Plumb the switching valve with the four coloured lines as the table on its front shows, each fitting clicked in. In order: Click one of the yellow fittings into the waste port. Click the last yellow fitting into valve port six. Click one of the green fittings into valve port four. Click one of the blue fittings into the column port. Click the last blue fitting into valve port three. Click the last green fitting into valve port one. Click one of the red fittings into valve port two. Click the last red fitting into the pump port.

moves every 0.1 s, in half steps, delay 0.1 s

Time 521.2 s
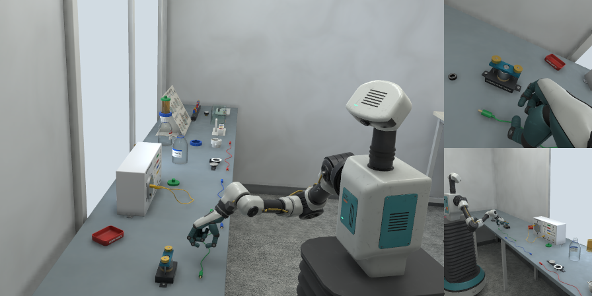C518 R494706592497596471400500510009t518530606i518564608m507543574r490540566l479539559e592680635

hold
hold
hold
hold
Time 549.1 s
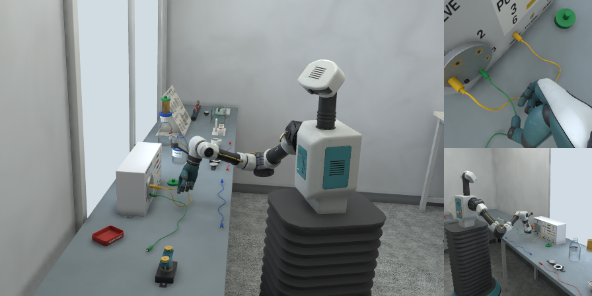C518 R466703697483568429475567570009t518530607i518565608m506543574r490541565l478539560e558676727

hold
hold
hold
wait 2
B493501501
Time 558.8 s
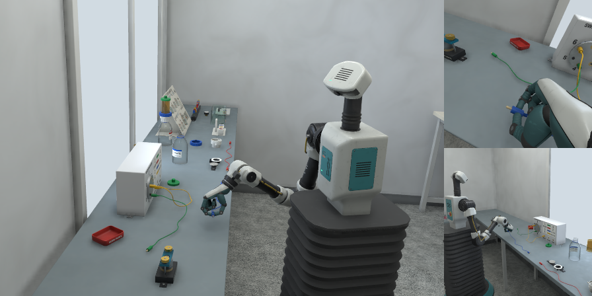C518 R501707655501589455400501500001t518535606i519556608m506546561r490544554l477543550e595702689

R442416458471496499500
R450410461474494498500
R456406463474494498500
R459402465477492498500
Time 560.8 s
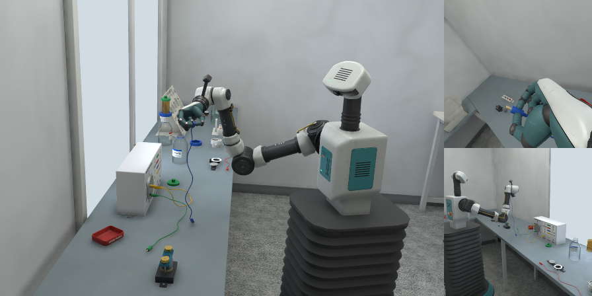C518 R482606630534539415407501463001t518535606i519556608m506546562r490543555l477543550e532656687

R522428497493490500500
R516448495496492499500
R510470497496496499500
hold
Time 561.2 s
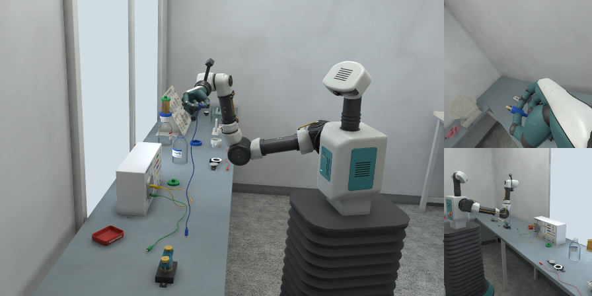C518 R487591629540535415410500457001t518535606i519556608m506546562r490543555l477543550e528646686

hold
hold
hold
hold
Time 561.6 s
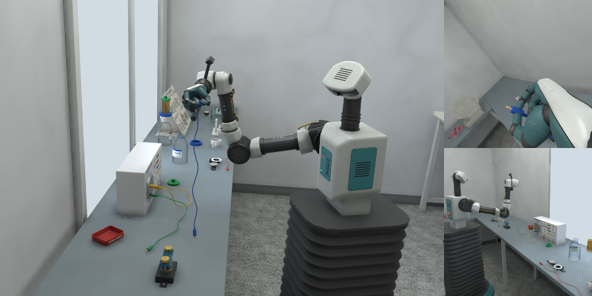C518 R487589629541534415410500456001t518535606i519556608m506546562r490543555l477543550e528646686

R504496498
R507496498
hold
hold
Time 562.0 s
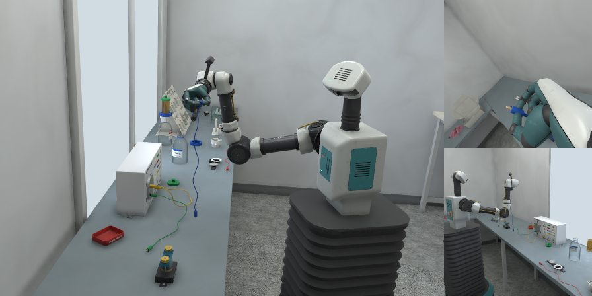C518 R487589629541534415410500456001t518535606i519556608m506546562r490543555l477543550e528646687

hold
hold
hold
hold
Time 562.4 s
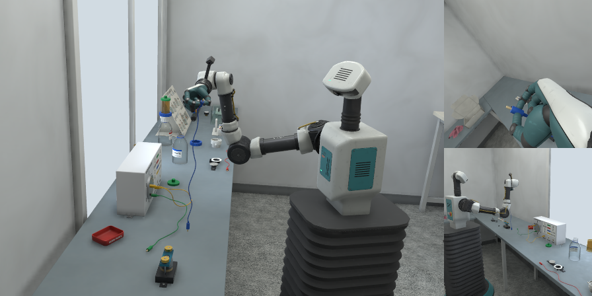C518 R488589629541534415410500456001t518535606i519556608m506546562r490543555l477543550e528646687

hold
hold
hold
B502499500
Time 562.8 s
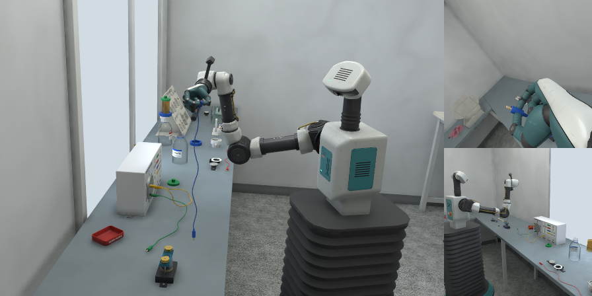C518 R488589629541534415410500456001t518535606i519556608m506546562r490543555l477543550e528646687

B510498499
B520495499
B530492498
B535491498
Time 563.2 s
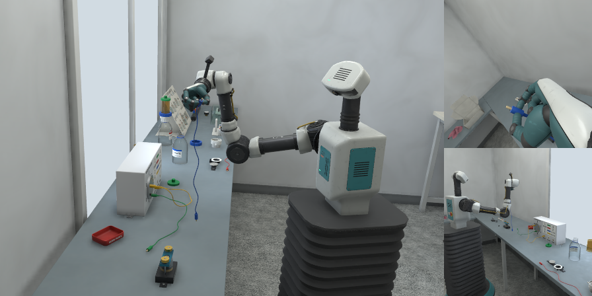C518 R485588630541534415410499456001t518535606i519556608m506546562r490543555l477543550e524646687

B536491498
B530492499
R512492494502498501500 B522494499
R517490497 B510497499
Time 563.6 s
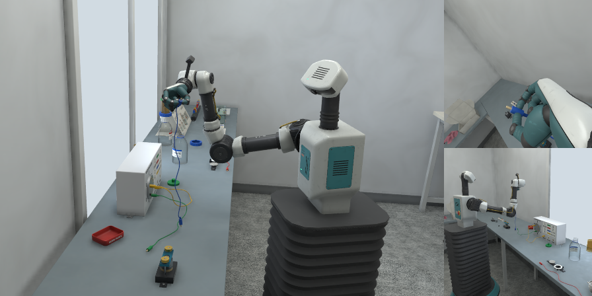C518 R467590631541533415410500457001t518535606i519556608m506546562r490543555l477543550e509646688

R517490497
hold
hold
hold
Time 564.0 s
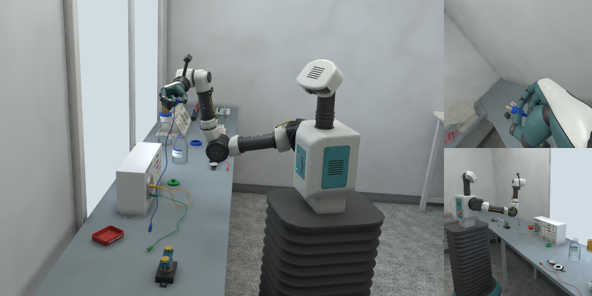C518 R467588632541534415410499456001t518535606i519556608m506546562r490543555l477543550e507645689

hold
hold
hold
hold
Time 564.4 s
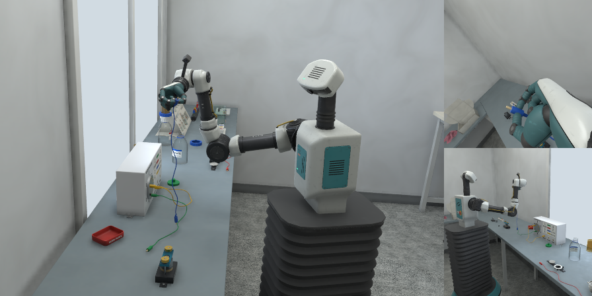C518 R466589632541534415410500456001t518535606i519556608m506546562r490543555l477543550e507645688

hold
hold
hold
hold
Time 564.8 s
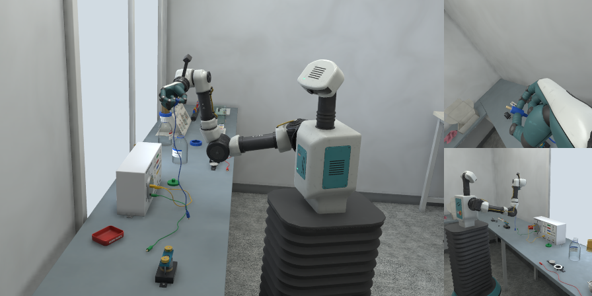C518 R466589632541534415410500456001t518535606i519556608m506546562r490543555l477543550e507645688

hold
hold
hold
hold
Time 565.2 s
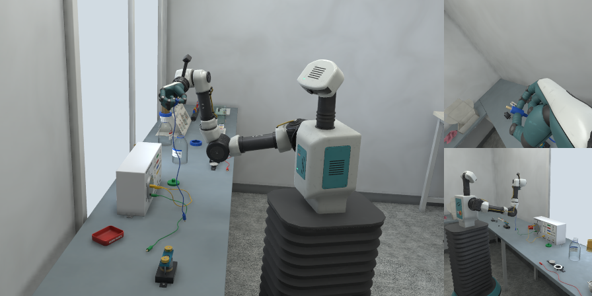C518 R466589632541534415410500456001t518535606i519556608m506546562r490543555l477543550e507645688

hold
hold
hold
hold
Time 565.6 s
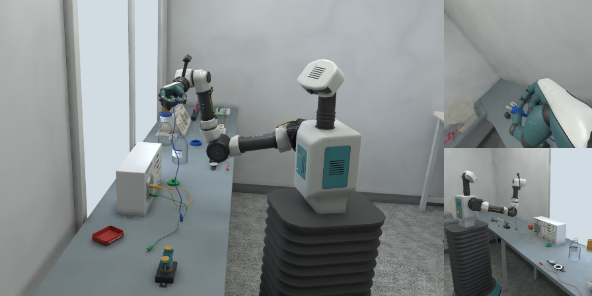C518 R466589632541534415410500456001t518535606i519556608m506546562r490543555l477543550e507645688

hold
hold
hold
hold
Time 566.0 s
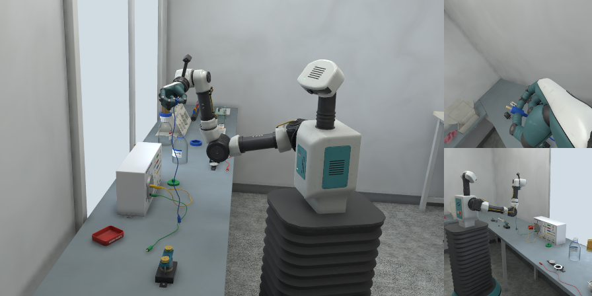C518 R466589632541534415410500456001t518535606i519556608m506546562r490543555l477543550e507645688

hold
hold
hold
hold
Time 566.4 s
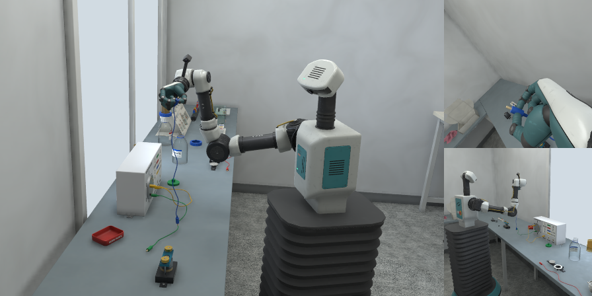C518 R466589632541534415410500456001t518535606i519556608m506546562r490543555l477543550e507645688

hold
hold
hold
hold
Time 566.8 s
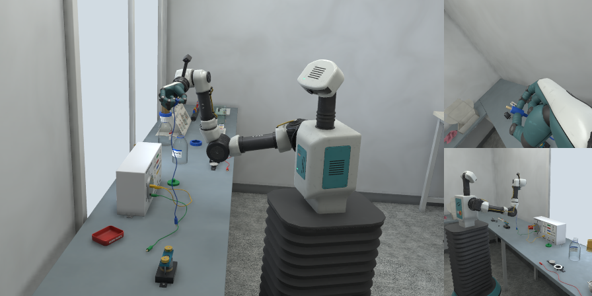C518 R466589632541534415410500456001t518535606i519556608m506546562r490543555l477543550e507645688

hold
hold
hold
Rt503513493m500499501l501499501
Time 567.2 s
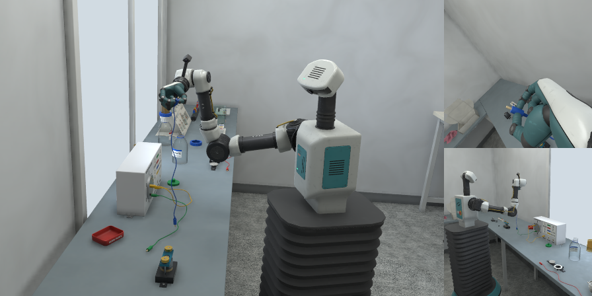C518 R466589632541534415410500456001t518535606i519556608m506546562r490543555l477543550e507645688

hold
hold
hold
hold
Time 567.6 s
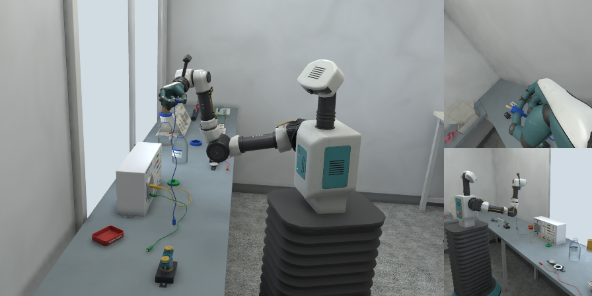C518 R466589632541534415410500456000t519535606i519556608m506545563r490543555l478542551e507645688

hold
hold
hold
hold
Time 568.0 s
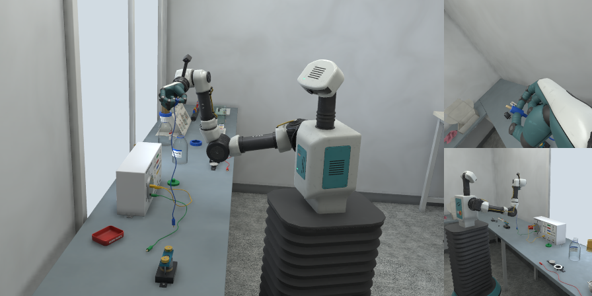C518 R466589632541534415410500456000t519535606i519556608m506545563r490543555l478542551e507645688

hold
hold
hold
hold
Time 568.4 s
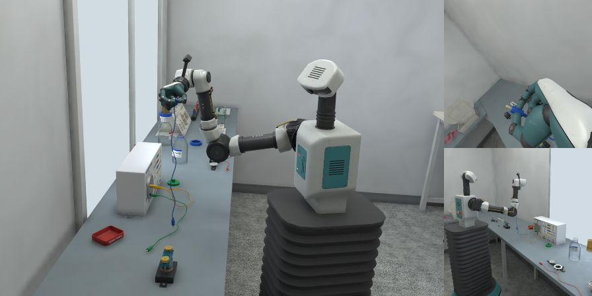C518 R466589632541534415410500456000t519535606i519556608m506545563r490543555l478542551e507645688

hold
hold
hold
hold
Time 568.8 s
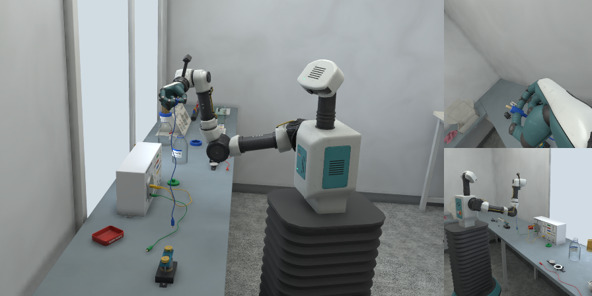C518 R466589632541534415410500456000t519535606i519556608m506545563r490543555l478542551e507645688

R503504510
R503512522
R504526545
R506536566
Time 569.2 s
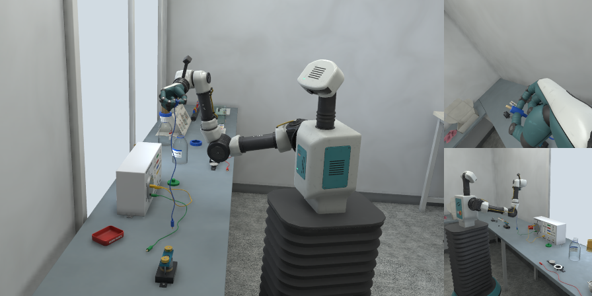C518 R466592636541534415410500456000t519535606i519556608m506545563r490543555l478542551e509647694

R506542586
R505542598
R504538602t501513493
R504536602501500498500
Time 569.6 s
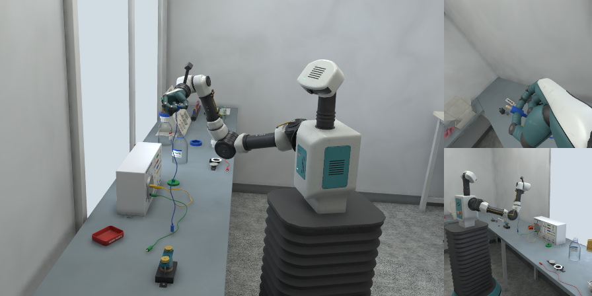C518 R466601655541534415410500457000t519535606i519556608m506545563r490543555l478542551e520649715

R499540593504504495500
R491550580507510490500
R480564562510518483500
R471578550515526476500
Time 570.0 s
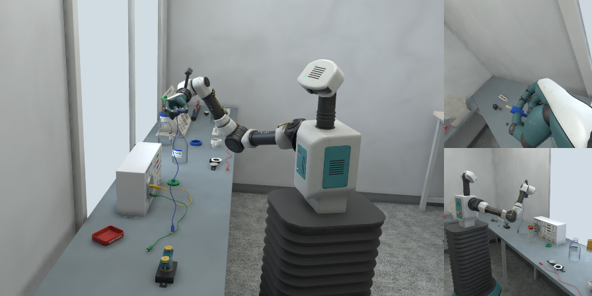C518 R465609671538535414408505461000t519535606i519556608m506545563r490543555l478542551e528647726

R465588541518530471500
R462590534521532471500t501515492i503485490
R462592534522534469500t502518490i504482488
R466592537522536469500t502521487i504480485
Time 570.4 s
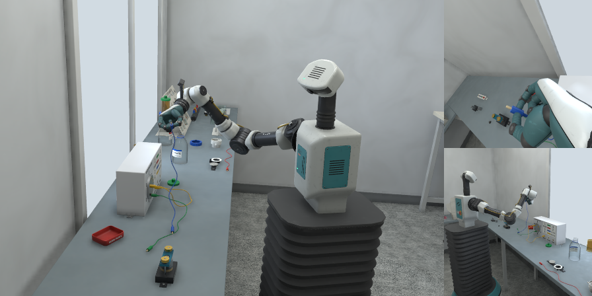C518 R456630680526540412406530486000t518535606i519556608m506545563r490543555l478542551e533651729

R475590541521536471500t503523485i506477483
R481588543520536473500t503526482i506475480
R487588548520536475500t504528479i507474477
R492586551520538475500
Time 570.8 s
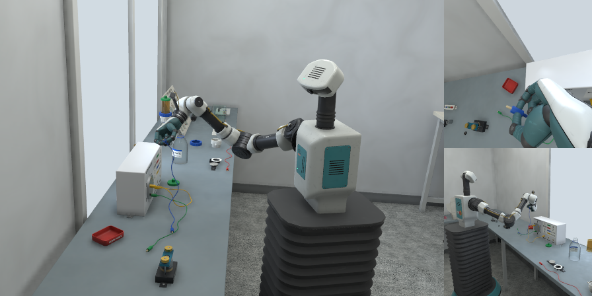C518 R450649690513548413413548514000t518535606i519556608m506545563r490543555l478542551e537656730

R494586555523538475500
R495584554522538477500
R500582554522538477500
R508578558523538479500
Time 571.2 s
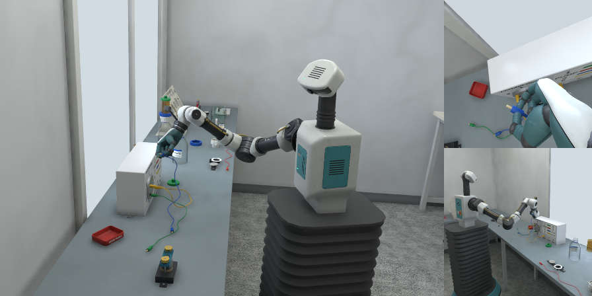C518 R448667701499560420430557543000t518536606i519556608m506545563r490543555l478542551e540661730

R514572562524538480500
R520570564526540482500
R524566565527540483500t503525482i506475479
R526566563526538484500t504527479i507473476
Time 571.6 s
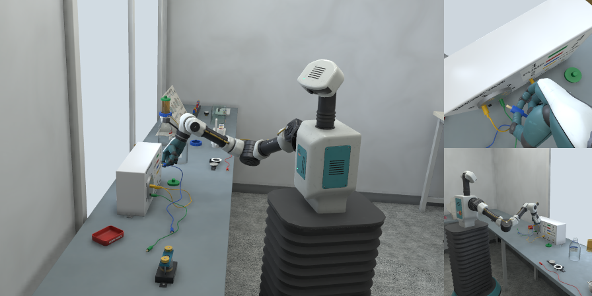C518 R450681713489571431450556566000t518536606i519556608m506545563r490543555l478542551e544664730

R529562566528538486500t503526481i506474478
R532556568528540486500t503523484i506476481
R538546567530540490500t502520487i505479484m500501499l500500499
R543542566530538492500t502521486i505478483
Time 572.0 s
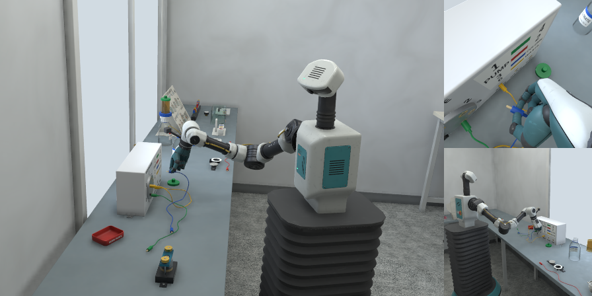C518 R456695730479586453478543588000t518536606i519556608m506545562r490543555l478542551e550669730

R546538566532538494500t503524483i506476480
R542538565532536494500l501500500
R527542554529530494500t502520487i505479484
R510546544524524495500t502521486i505478483
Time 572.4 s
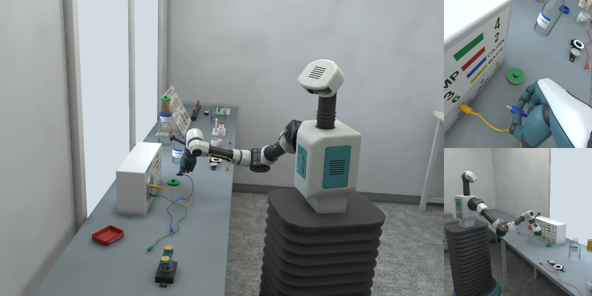C518 R463703742475593475500526596000t518536606i519556608m506546562r490543555l478542550e554672730

R489548529514516498500t503524483i506476480m500499501
R474548516508510499500
R472538504
R480524500t504526480i507474477
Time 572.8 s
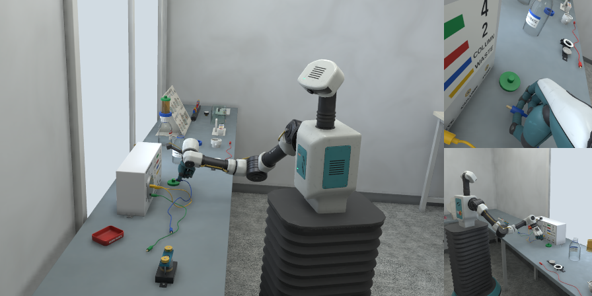C518 R460714748475596486511517598000t518536606i519556608m506545563r490543555l478542550e549680718

R490508500t504526481
Rt503523485i506477482m500501499
R501496498t502519488i505480485m500501498r500501498l500501499
Rt501515491i504484488
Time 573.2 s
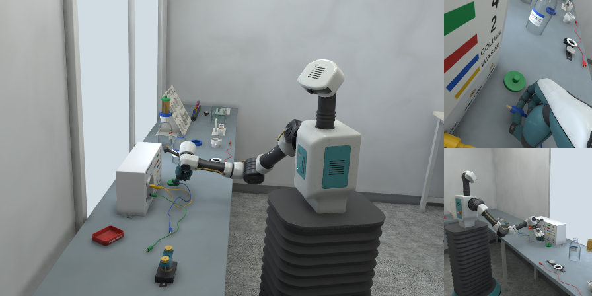C518 R458716748475596486510517598000t518535606i519556608m506546561r490544555l478542550e547680716

Rt501512493i503486490r500500499
Rm500500501r500500501l500500501
hold
hold
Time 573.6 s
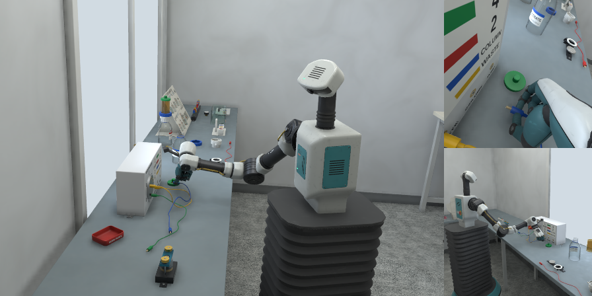C518 R458716748475596486511517598001t518535606i519555608m506546562r490544555l477543550e547680716

R496496499
R486496499500498500500
R473496500499496502500
R463496500500496503500
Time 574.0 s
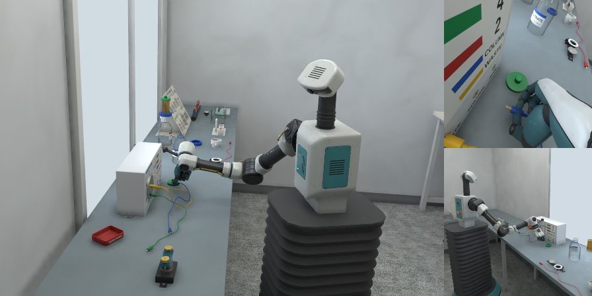C518 R456716749475596486510517598001t518535606i519555608m506546562r490544555l477543550e546680715

R460496500500496503500
R461496499500496503500
R471494499
R483494500
